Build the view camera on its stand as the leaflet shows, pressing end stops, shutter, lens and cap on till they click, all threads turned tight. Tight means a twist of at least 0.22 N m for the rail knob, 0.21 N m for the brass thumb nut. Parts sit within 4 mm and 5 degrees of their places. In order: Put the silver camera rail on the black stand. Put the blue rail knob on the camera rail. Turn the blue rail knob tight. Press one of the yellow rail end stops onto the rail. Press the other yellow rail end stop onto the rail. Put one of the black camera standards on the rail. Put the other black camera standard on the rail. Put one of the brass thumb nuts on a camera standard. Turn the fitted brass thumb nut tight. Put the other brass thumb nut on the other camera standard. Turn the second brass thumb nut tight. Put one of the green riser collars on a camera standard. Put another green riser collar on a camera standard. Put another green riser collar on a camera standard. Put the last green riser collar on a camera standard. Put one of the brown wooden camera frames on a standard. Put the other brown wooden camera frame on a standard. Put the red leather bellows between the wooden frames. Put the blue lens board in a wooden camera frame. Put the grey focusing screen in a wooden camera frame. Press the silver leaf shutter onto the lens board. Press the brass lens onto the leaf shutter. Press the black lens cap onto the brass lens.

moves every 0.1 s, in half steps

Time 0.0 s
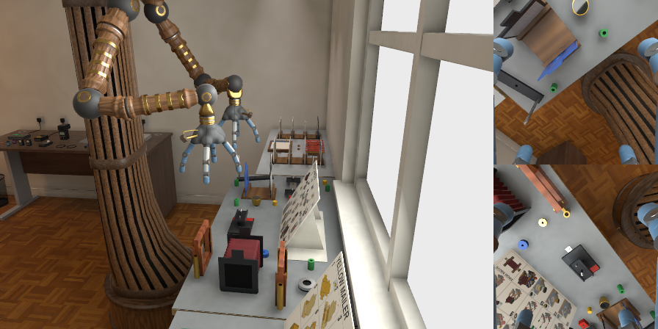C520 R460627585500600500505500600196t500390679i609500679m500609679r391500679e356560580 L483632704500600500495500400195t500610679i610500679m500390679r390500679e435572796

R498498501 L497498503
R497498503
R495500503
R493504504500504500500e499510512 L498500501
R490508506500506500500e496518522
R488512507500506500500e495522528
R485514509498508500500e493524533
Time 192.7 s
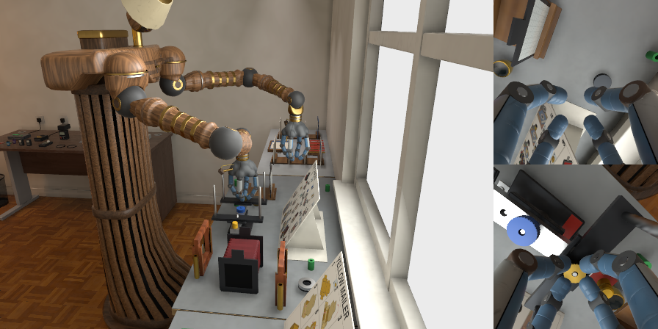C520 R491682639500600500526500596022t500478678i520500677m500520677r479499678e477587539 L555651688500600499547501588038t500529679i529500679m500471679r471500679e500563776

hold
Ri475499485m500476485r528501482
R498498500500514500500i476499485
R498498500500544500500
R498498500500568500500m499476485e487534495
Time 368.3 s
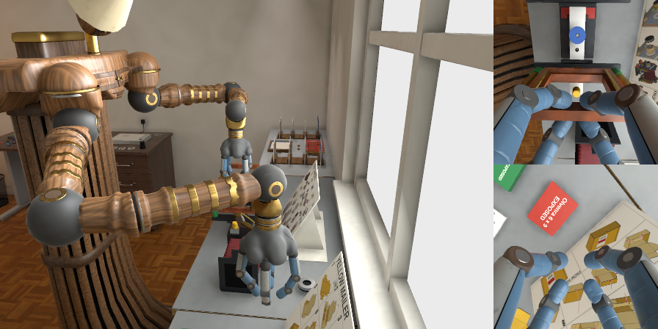C520 R506651435500600500599500484037t500472679i528500679m500528679r472500679e405582406 L484644597498600500580502559022t500521677i521501677m499479677r479499677e477573701

L500500502t500501500m500499500
Lt500502500i502499500m501498500r498501500
Lt500502500i503499500m501497500r498501500
Lt500507500i507499500m501493500r493501500
Lt500509500i510499501m502490501r490502501
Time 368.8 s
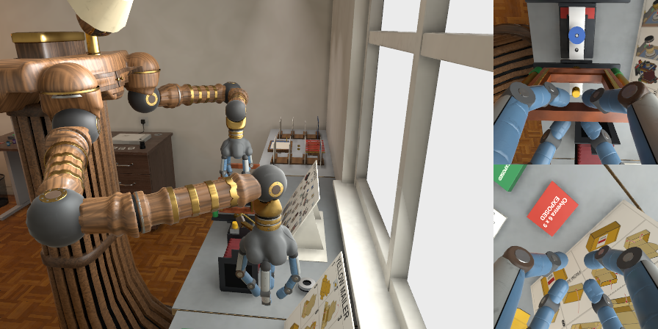C520 R506651435500600500599500484037t500472679i528500679m500528679r472500679e405582406 L485644597498600500580502559033t500527677i526501676m499474677r474499677e477573701

Lt500507501i508499502m501492502r492501502
hold
Lt500501501
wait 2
L498490501
L498478501
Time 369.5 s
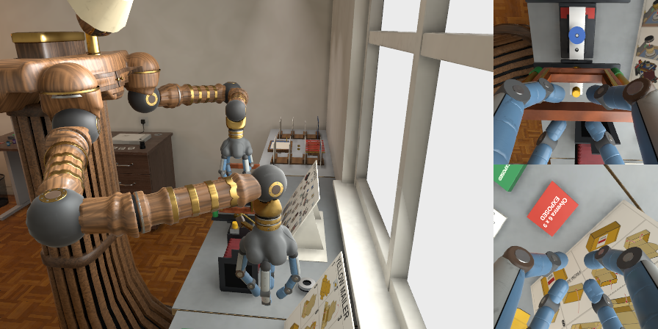C520 R506651435500600500599500484037t500472679i528500679m500528679r472500679e405582406 L484643597498600500580502559045t500532679i532500678m500468679r467500679e477572701

L498472501
L498470501t500503500i503500500m500497500r497500500
L498470501t500509500i509500500m500491500r491500500
L498472501500498500500t500514500i514500500m500486500r486500500
L499480498500494500500t500517500i517500500m500483500r483500500
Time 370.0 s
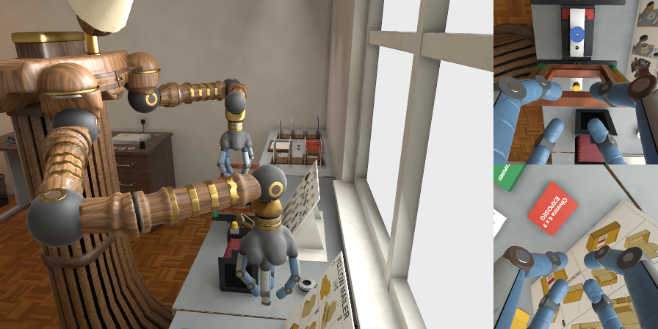C520 R506650435500600500599500484037t500472679i528500679m500528679r472500679e405582406 L484636597498600500580501560061t500541679i540500678m500460679r460500679e478568701

L500486492500492500500t500517500i519500500m500481500r482500500
L500490485500492500500t500517500i519500500m500481500r481500500
L499492479500492500500t500517500i519500500m500481500r481500500
L499494473500490500500t500518500i518500500m500481500r481500500
L500496467500488500500t500518500i519500500m500481500r481500500
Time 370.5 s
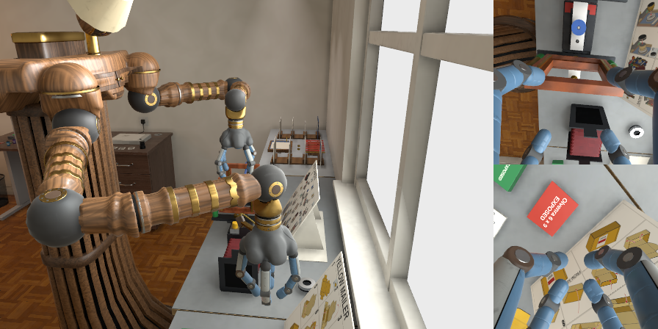C520 R506650435500600500599500484037t500472679i528500679m500528679r472500679e405582406 L485633592498600500575501566116t500568679i568500679m500432679r432500679e482567696

L500498461500486500500t500518500i519500500m500482500r482500500e529494458
L501500455500486500500t500517500i519500500m500482500r482500500
L502502453498488500500t500515500i516500500m500484500r484500500
L501504455499488498500
L499508456500486498500i504500500
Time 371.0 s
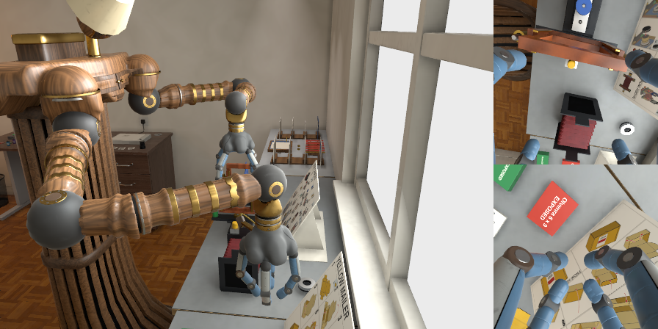C520 R506650435500600500599500484037t500472679i528500679m500528679r472500679e405583406 L486634580499600500566501575168t500594679i594500679m500407679r407500679e489566684

L499506456500486500500i501500500
L501508455498488500500
L501508455498488500500
L501508455498488500500e518502453
L501510457499488498500
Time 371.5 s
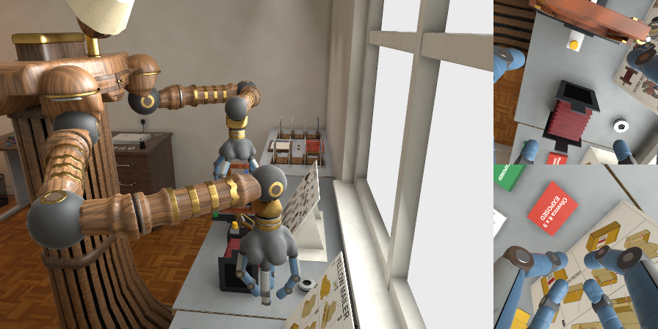C520 R506650435500600500599500484037t500472679i528500679m500528679r472500679e405582406 L486636566498600500556501583170t500595679i594500679m500405679r405500679e496567670

L501510457500488498500
L499510456500488500500
L501510455498488500500
L501512457498488500500
L500512459498488500500
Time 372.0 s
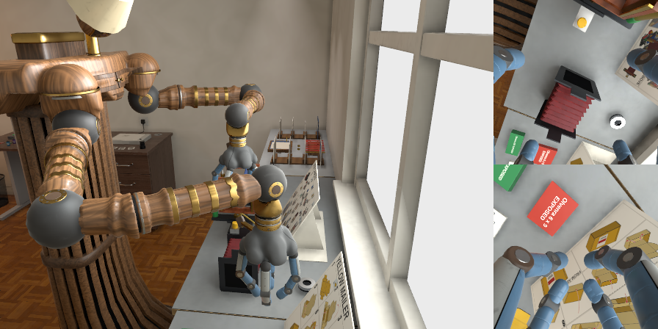C520 R506651435500600500599500484037t500472679i528500679m500528679r472500679e405582406 L487639553499600500545500589170t500595679i594500679m500405679r405500679e500570657

L501512457499488498500
L499514456500488498500e509502449
L501514457500488498500
L501514457498488500500
L500516459498488500500
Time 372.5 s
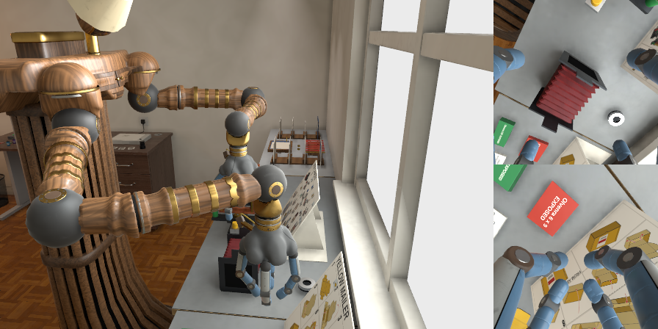C520 R506651435500600500599500484037t500472679i528500679m500528679r472500679e405582406 L488644541499600501534500594170t500595679i594500679m500405679r405500679e502572644

L500516459499488498500
L500518459499488498500
L499520463498486500500
L500520467498486500500e500510467
L501520473498488500500
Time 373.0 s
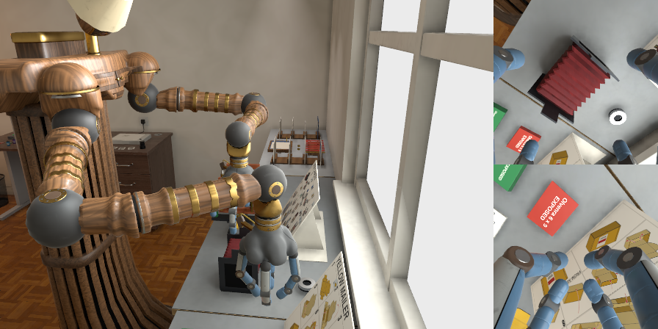C520 R506651435500600500599500484037t500472679i528500679m500528679r472500679e405581406 L489649529499600500522500598170t500595679i594500679m500405679r405500679e502575633

L501520480499490498500
L499520489499494498500
L497518497500496500500
L498516500
L498514501498498500500
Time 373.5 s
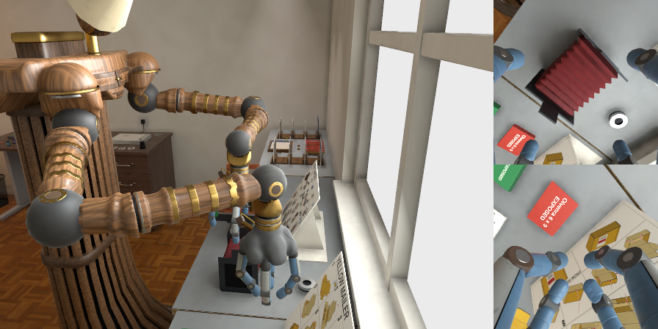C520 R506650435500600500599500484037t500472679i528500679m500528679r472500679e405581406 L489655526500600501516499599170t500595679i594500679m500405679r405500679e502578629

L498508501
hold
L499498504
hold
hold
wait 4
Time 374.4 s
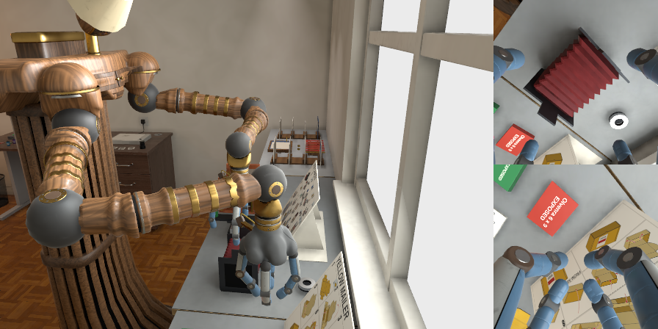C520 R506651435500600500599500484037t500472679i528500679m500528679r472500679e405581406 L489656526500600500516500599170t500595679i594500679m500405679r405500679e502579630

L497522503
L497546503
L497548503e496522491
L497538503
L500532502
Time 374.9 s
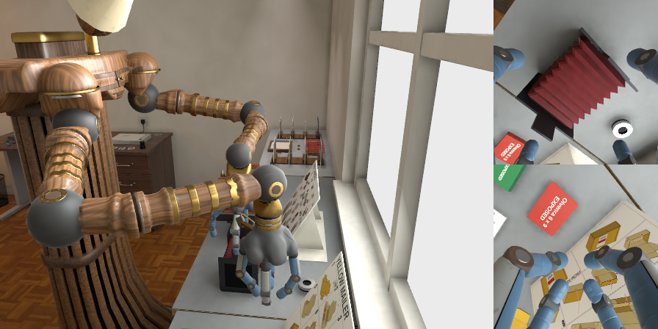C520 R506651435500600500599500484037t500472679i528500679m500528679r472500679e405582406 L489666526500600500516500599170t500595679i594500679m500405679r405500679e501584629

L500528502
L498516501
hold
hold
Lt500496500i497500500m500502500r502500500
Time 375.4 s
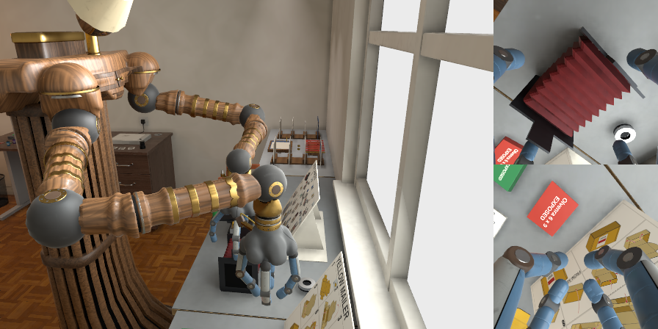C520 R506650435500600500599500484037t500472679i528500679m500528679r472500679e405582406 L489670526500600500516500599170t500595679i594500679m500405679r405500679e500587629

Lt500491500i492500500m500507500r508500500
Lt500488500i488500500m500511500r511500500
Lt500491500i488500500m500511500r511500500
Lt500494500i490500500m500511500r511500500
Lt500508500i495500500m500499500r505500500
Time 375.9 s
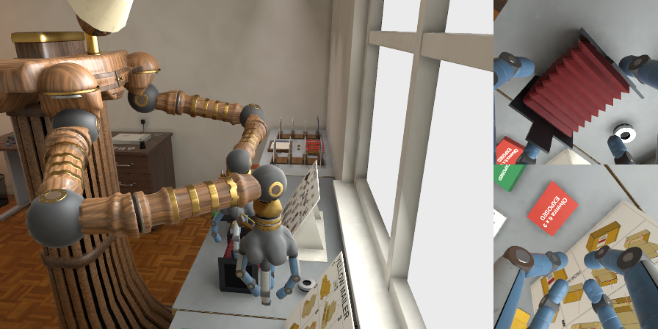C520 R506651435500600500599500484037t500472679i528500679m500528679r472500679e405582406 L489670526500600500516500599149t500584679i580500679m500415679r420500679e500587629

Li497500500r505500500
Lt500494501i487500500m500514501r512500500
Lt500476500i470500497m500533498r530500497
Lt500466497i458500492m500546493r540500492
Li469500493r531500493
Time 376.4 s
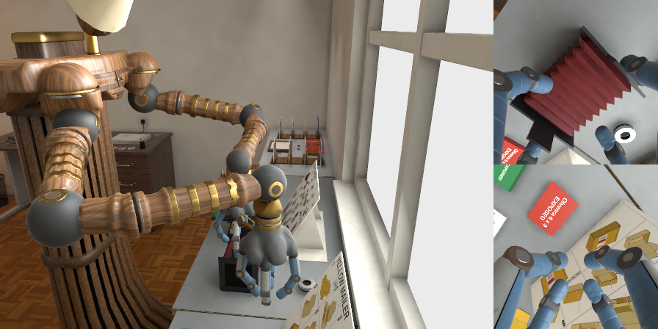C520 R506651435500600500599500484037t500472679i528500679m500528679r472500679e405582406 L489670526500600500516500599146t500584679i545500674m500419679r454500675e500587629

Lt500463495i477500493m500549490r522500493
Li490500498r510500498
Li496500499r504500500
Lt500465496i500500501r500500501
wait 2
L497470503
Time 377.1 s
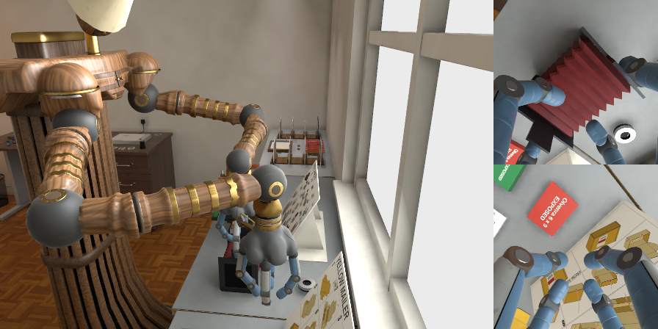C520 R506651435500600500599500484037t500472679i528500679m500528679r472500679e405582406 L489670526500600500516500599145t500583679i532500671m500418679r467500672e500587629

L499440504
L499416506e508454502
L497404512e508444502
L498398516e506446508
L498398522e505448514
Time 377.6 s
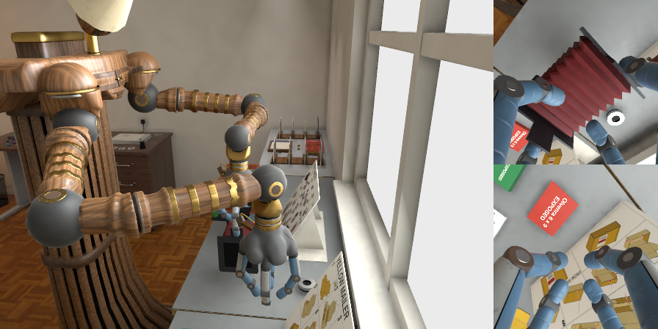C520 R506651435500600500599500484037t500472679i528500679m500528679r472500679e405581406 L489648528501600500516500599145t500583679i532500671m500418679r467500672e502575632

L498400531e503450521
L496402538e501452529
Re508500502 L498406549e499452537
L498412557e496458547
L498418564e493458552
